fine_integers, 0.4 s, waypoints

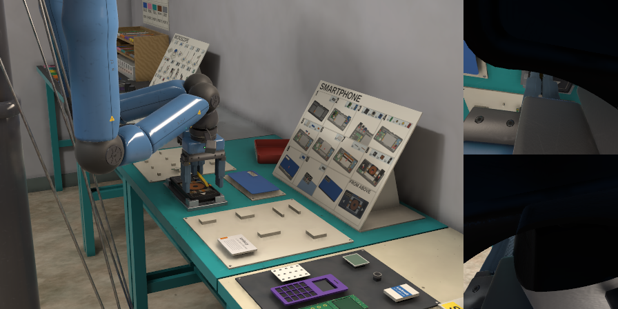R 349 -71 50, 0 6 -100, 100 0 0, 78. L 372 31 54, -1 8 -100, -100 0 1, 6. Base. Camera -170 -1396 585, 39 87 -31, 91 -41 0
34939,-7142,4994,-21896,-21904,-620,7825,37212,3111,5423,-21762,21867,1006,569,0,0,0

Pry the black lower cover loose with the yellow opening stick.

35030,-7169,3734,-21892,-21900,-619,7825,37270,2582,4591,-21649,21746,1097,2,-5,-7,-1
